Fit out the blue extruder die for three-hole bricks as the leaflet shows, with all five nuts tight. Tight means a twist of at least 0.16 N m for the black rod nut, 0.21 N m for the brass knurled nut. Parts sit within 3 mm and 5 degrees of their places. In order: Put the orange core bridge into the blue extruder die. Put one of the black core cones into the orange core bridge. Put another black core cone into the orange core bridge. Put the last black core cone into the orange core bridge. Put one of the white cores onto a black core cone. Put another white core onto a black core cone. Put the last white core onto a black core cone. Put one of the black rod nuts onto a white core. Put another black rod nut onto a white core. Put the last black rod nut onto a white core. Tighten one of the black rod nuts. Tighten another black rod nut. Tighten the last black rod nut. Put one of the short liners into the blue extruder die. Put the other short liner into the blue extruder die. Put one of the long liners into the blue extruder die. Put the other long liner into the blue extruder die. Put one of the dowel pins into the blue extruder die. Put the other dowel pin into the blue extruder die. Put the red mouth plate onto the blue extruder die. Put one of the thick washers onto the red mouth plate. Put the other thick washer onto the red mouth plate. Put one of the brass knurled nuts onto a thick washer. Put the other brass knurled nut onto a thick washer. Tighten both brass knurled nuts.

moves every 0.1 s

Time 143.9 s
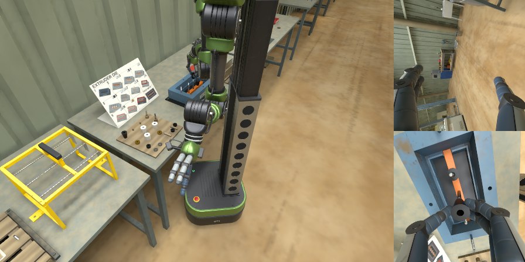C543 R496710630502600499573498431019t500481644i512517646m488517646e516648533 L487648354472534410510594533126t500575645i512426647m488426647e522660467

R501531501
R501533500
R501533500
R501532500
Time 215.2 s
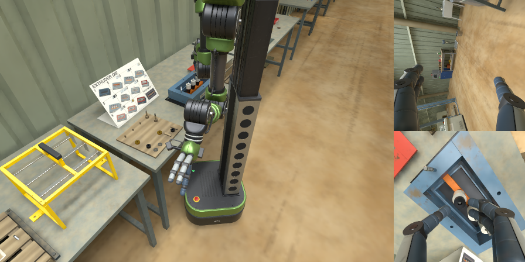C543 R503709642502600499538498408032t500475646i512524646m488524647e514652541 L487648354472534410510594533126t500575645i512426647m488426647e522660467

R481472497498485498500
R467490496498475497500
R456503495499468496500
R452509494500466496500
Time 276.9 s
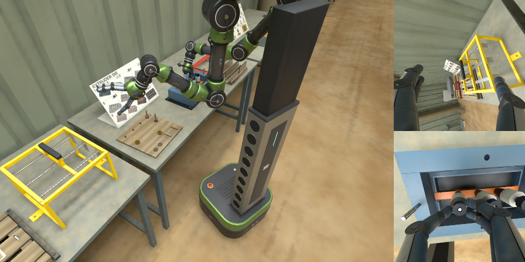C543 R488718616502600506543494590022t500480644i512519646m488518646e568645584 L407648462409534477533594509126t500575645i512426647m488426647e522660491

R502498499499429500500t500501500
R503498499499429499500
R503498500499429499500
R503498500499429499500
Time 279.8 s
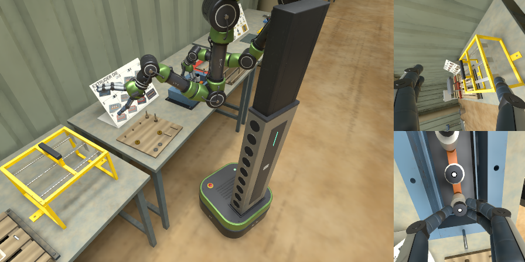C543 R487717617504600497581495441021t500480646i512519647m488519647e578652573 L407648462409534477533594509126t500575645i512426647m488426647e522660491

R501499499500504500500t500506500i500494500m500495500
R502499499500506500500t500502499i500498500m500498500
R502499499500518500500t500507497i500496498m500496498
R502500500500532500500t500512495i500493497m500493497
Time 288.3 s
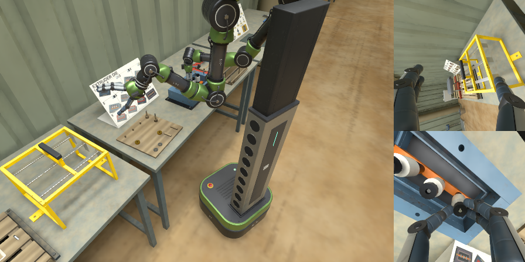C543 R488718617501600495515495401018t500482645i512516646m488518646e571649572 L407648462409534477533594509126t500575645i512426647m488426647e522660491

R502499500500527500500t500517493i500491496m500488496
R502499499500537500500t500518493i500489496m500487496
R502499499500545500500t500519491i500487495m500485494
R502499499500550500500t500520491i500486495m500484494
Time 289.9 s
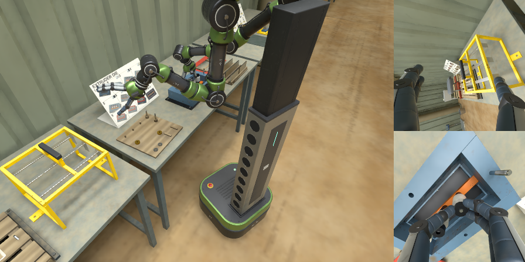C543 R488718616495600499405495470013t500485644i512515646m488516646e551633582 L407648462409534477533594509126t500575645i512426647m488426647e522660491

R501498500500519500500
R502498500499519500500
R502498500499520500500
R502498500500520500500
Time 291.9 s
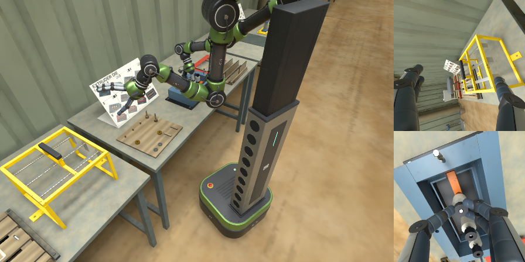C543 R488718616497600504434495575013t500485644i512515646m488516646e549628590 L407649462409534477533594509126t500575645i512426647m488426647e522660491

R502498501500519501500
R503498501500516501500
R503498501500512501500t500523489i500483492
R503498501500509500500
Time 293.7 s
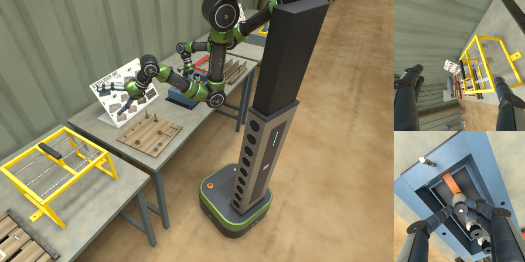C543 R488718616498600505448495585021t500481645i512519646m488520646e552630590 L407648462409534477533594509126t500575645i512426647m488426647e522660491

R502498500500487500500
R502498500500471501500
R502498501500453501500
R502498501500440500500
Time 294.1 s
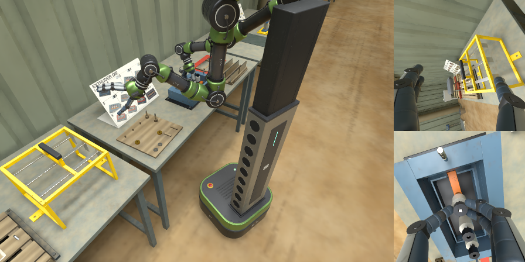C543 R488718616495600503421494562021t500481645i512519646m488520646e549628589 L407648462409534477533594509126t500575645i512426647m488426647e522660491

R502498500500432500500t500499500
R502498500500429499500
R502498500501428499500
R503498501501427499500
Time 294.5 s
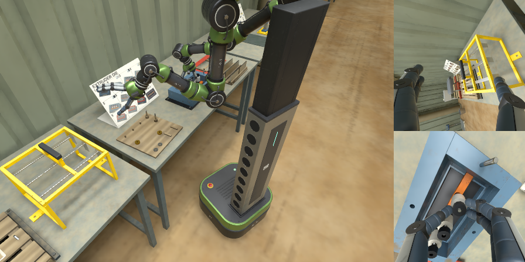C543 R488718616494600499401494484023t500479645i512518646m488520646e548630584 L407649462409534477533594509126t500575645i512426647m488426647e522660491

R502499500501427500500t500501499
R502499501501428500500
R501499500501428500500
R501499500501428500500
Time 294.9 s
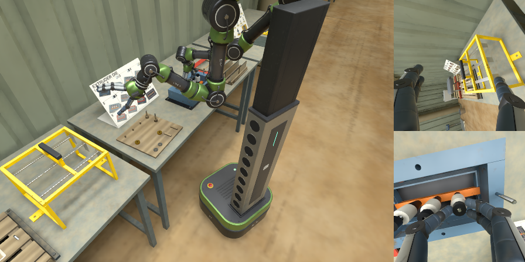C543 R488718616496600495438493422022t500480644i512518646m488520646e558641577 L407648462409534477533594509126t500575645i512426647m488426647e522660491

R501496500501427500500
R501493500501427501500
R501490500501427501500
R501487500501429501500t500502500
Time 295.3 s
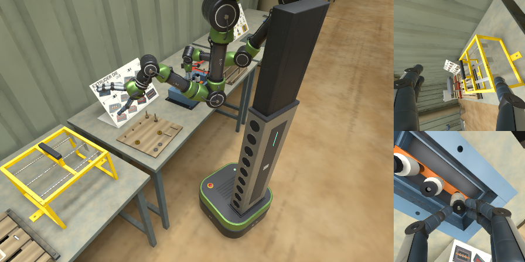C543 R488716616502600493517493402023t500479644i512518646m488520646e570649573 L407648462409534477533594509126t500575645i512426647m488426647e522660491

R501487500501435502500
R501488501501445502500t500501500i500501500
R506491509501466502500t500498501
R512494519501486501500i500502501
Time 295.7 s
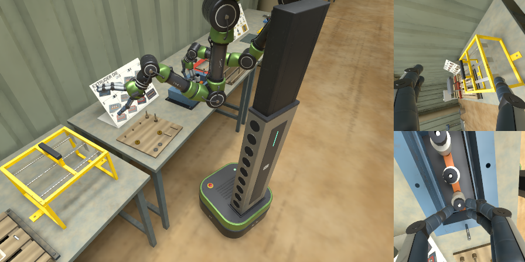C543 R488712618504600497575495434022t500480645i512519646m488520646e578652572 L407648462409534477533594509126t500575645i512426647m488426647e522660491

R518496527500500500500m500501500
R520497529500505500500t500498500
R519497527500506500500t500499500
R516497521500505500500
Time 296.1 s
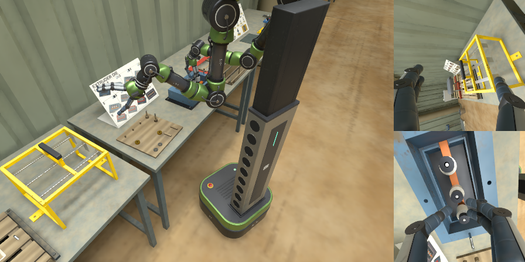C543 R494711627504600496572495431025t500478645i512520647m488521646e580653574 L407648462409534477533594509126t500575645i512426647m488426647e522660491

R511498514500504500500
hold
hold
R501499500
hold
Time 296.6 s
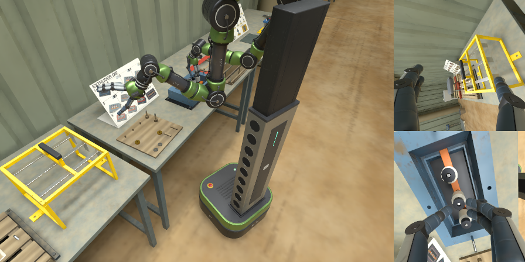C543 R496711630504600496570495429025t500478645i512520647m488521646e581653575 L407648462409534477533594509126t500575645i512426647m488426647e522660491

hold
hold
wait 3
R500504500500499500500t500498500i500502500m500501500
R500508500500497500500
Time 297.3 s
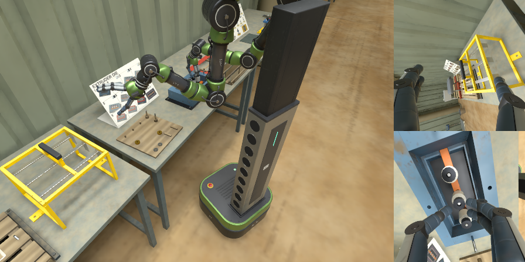C543 R496711629504600496571495429026t500478645i512521647m488521646e581653575 L407648462409534477533594509126t500575645i512426647m488426647e522660491

R500511500
R501511500500496501500
R501510500
R502508500500498500500
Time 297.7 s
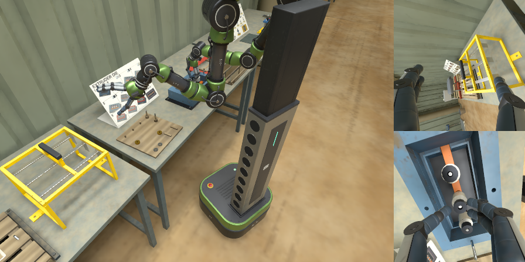C543 R495716630504600496573495432028t500476645i512522647m488522646e581653576 L407648462409534477533594509126t500575645i512426647m488426647e522660491

R502505500500499500500
hold
hold
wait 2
R501499500500501500500t500508500i500495500m500495500
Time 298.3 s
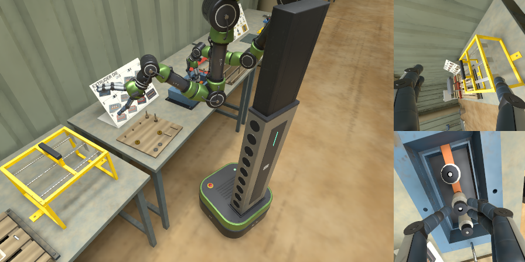C543 R495717630504600496574495433028t500476645i512522647m488522646e581653576 L407648462409534477533594509126t500575645i512426647m488426647e522660491

R501499500500502500500t500510500
R501499500500504500500t500504500i500495500
R501499500500507500500i500494500m500495500
R502499499500518500500i500499500m500495500
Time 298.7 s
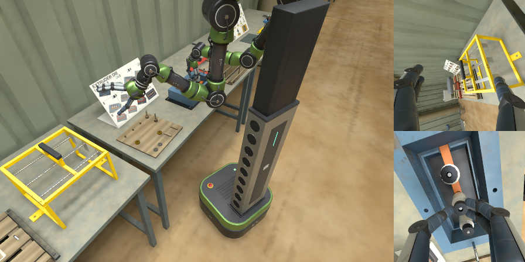C543 R495717630504600496571494430018t500482646i512518647m488517647e580653576 L407648462409534477533594509126t500575645i512426647m488426647e522660491

R502499500500531500500t500506498i500497498m500497499
R502499500500548500500t500512496i500494497m500495498
R502500500500560500500t500514495i500492497m500495497
R502499500501567500500t500511496i500493498
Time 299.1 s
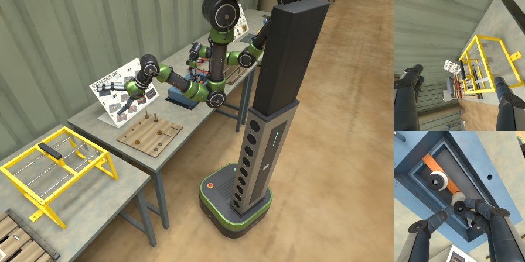C543 R496717630502600494531494405016t500483645i512517646m488515646e577651576 L407648462409534477533594509126t500575645i512426647m488426647e522660491

R502499500501570500500t500511496i500492498m500495498
R502499499501571499500t500513495i500491497m500494498
R502499498501571499500i500490497m500493498
R502499498500571499500
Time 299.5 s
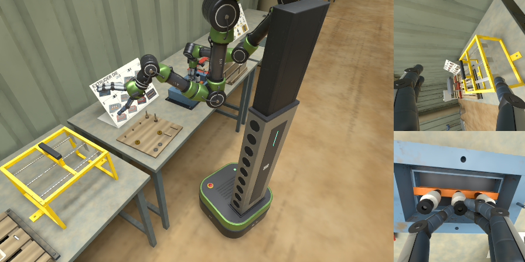C543 R496717630496600495453494412015t500483645i512517646m488515646e566645580 L407648462409534477533594509126t500575645i512426647m488426647e522660491

R502499498500571499500i500491497
R502499498499571499500
R502498497499571499500
R501498497499571499500
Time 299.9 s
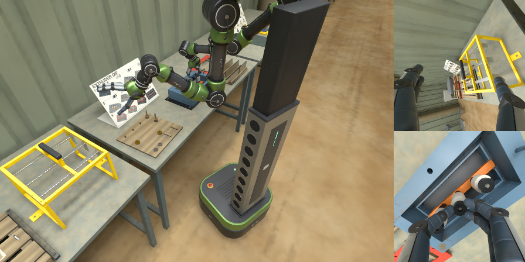C543 R496717630494600499403494475015t500483645i512517646m488515646e556636587 L407648462409534477533594509126t500575645i512426647m488426647e522660491

R501499497499571500500
R501499497499571500500
R501499497498571500500
R500499498498571501500
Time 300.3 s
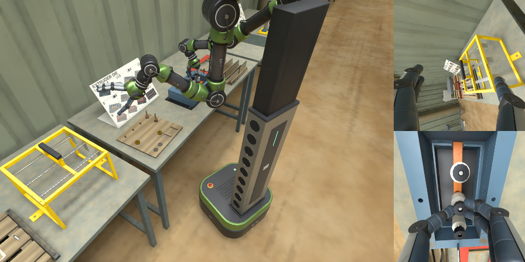C543 R496717629495600505416494554015t500483645i512517646m488515646e553630594 L407648462409534477533594509126t500575645i512426647m488426647e522660491

R500499498498571501500
R500499498498571501500
R500499498498571501500
R500499499499571501500
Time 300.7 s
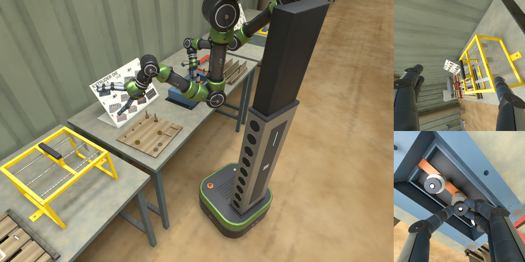C543 R496717629499600506483494598015t500484645i512517646m488515646e561636594 L407648462409534477533594509126t500575645i512426647m488426647e522660491

R500499499499571501500
R500499500499571501500
R501499500499571501500
R501499500500571501500
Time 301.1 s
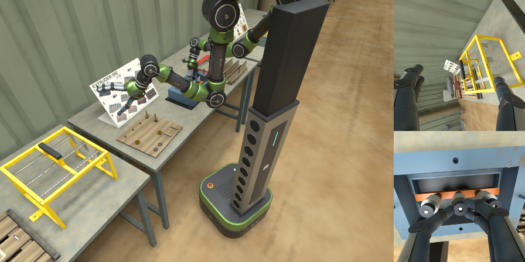C543 R496717629504600505552494585015t500484645i512517646m488515646e571645589 L407648462409534477533594509126t500575645i512426647m488426647e522660491

R501499501500571501500
R501499501501571502500
R501499501501569502500
R501499501501562502500
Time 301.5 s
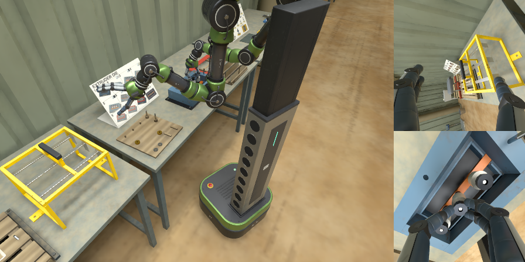C543 R495717629506600500599494509015t500484645i512517646m488515646e580651581 L407649462409534477533594509126t500575645i512426647m488426647e522660491

R501499501501552501500
R501499501501534501500
Rt500509497i500494498m500496498
hold
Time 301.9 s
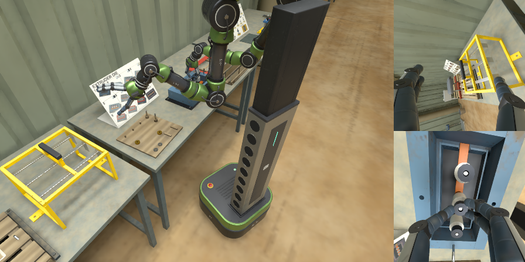C543 R495717629505600498593495464015t500484645i512517647m488516646e582653577 L407648462409534477533594509126t500575645i512426647m488426647e522660491

hold
hold
hold
R502499500500499500500t500504499i500496499m500497499
R502499500500495500500t500499500i500499500m500499500
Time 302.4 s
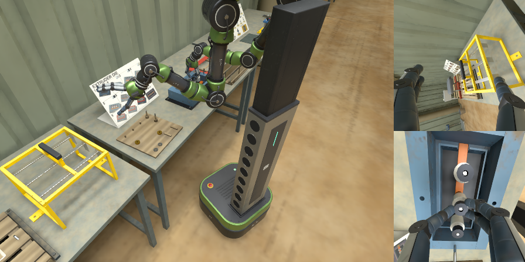C543 R495717629505600498593495463016t500484645i512518647m488516646e582653577 L407649462409534477533594509126t500575645i512426647m488426647e522660491

R502499500500484500500t500498500i500501500m500502500
R502499499500471500500t500498500i500503500m500503500
R501499499500454500500t500498500m500503500
R501499498499441500500
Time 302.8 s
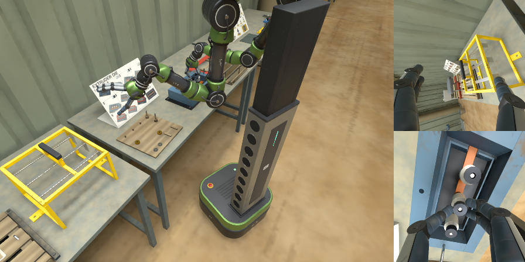C543 R496717629506600500599494491022t500481645i512520647m488519646e581652579 L407648462409534477533594509126t500575645i512426647m488426647e522660491

R501499499499433500500
R501499499499430501500t500500499
R501499499499429501500
R501499499499428501500
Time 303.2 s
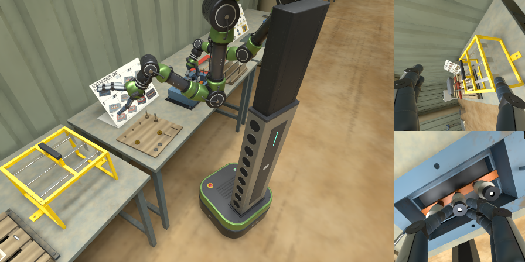C543 R496717629505600504577494564023t500480645i512521647m488519646e575648586 L407648462409534477533594509126t500575645i512426647m488426647e522660491

R502498499499428501500
R502498499499428500500
R502498499499429500500
R502498499499429499500
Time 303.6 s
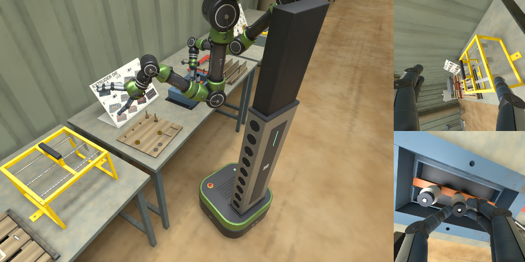C543 R496717629499600506504494600024t500479645i512521647m488520646e564639593 L407648462409534477533594509126t500575645i512426647m488426647e522660491

R503498499500429499500t500500501
R503498499500429499500
R503498499500429499500
R503498500500429499500
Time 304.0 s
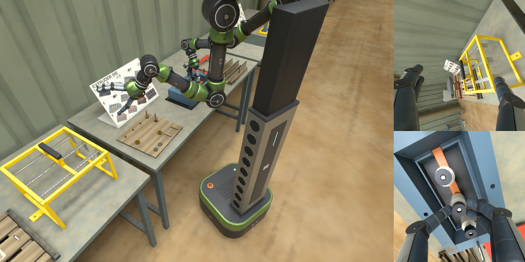C543 R496717629496600505437494577024t500479646i512521647m488520646e554630595 L407649462409534477533594509126t500575645i512426647m488426647e522660491

R502499500500429499500t500501499
R502499500500428499500
R502499500501428499500
R502499500501428500500
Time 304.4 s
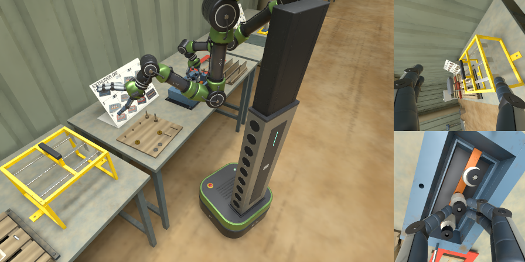C543 R496717629494600500400494505024t500479645i512521647m488520646e554633589 L407648462409534477533594509126t500575645i512426647m488426647e522660491

R502499501501429500500
R501499500501429500500
R501499500501429500500
R501499500501428500500
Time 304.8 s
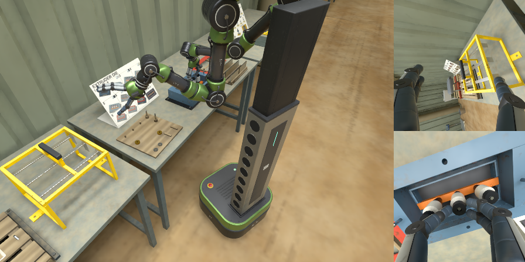C543 R496717630496600495436493423024t500479645i512521647m488520646e563643581 L407648462409534477533594509126t500575645i512426647m488426647e522660491

R501499500502428500500
R501499500502429501500
R501499500501429501500
R501499500501430501500
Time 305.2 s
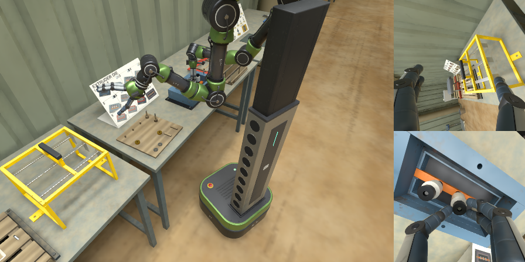C543 R496717630501600494514494401024t500479645i512521647m488520646e574650576 L407648462409534477533594509126t500575645i512426647m488426647e522660491

R500499500501437501500
R500499501501448502500
R500499501501466502500
Rt500499501m500501500
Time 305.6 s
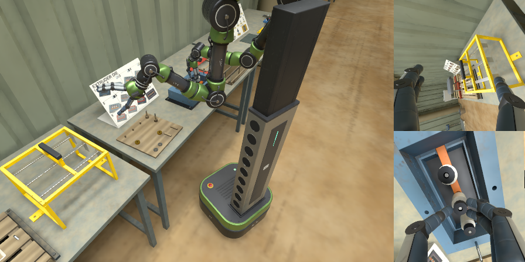C543 R495717630504600497570495429024t500479645i512521647m488520646e580653576 L407648462409534477533594509126t500575645i512426647m488426647e522660491

R501499500500494501500
hold
hold
hold
R502500500500501500500t500505500i500494500m500496500
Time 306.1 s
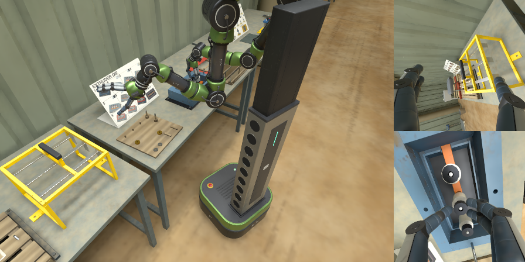C543 R495717630503600497574495433025t500478646i512521647m488520646e581653576 L407648462409534477533594509126t500575645i512426647m488426647e522660491

R502500500500503500500
R502500499500504500500t500505500i500494500m500496500
R501499499500507500500t500502499i500498499m500499500
R501499500500518500500t500507497i500495498m500496498
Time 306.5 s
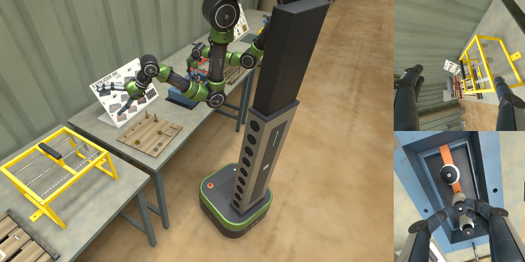C543 R496717630503600497571495430019t500482646i512517647m488518647e581653576 L407648462409534477533594509126t500575645i512426647m488426647e522660491

R502500500500531500500t500512495i500492496m500492497
R502499500500548500500t500509497i500494498m500494498
R502499499500560500500t500509496i500493497m500494498
R502499499500567500500t500511496m500494498
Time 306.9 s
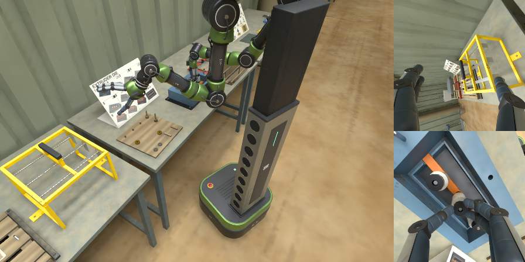C543 R496717630502600494532494405016t500483645i512516646m488516646e577651576 L407648462409534477533594509126t500575645i512426647m488426647e522660491

R502499499501570500500t500512495i500492497m500493498
R502499499501571500500
R502498499501571499500
R502498499500571499500
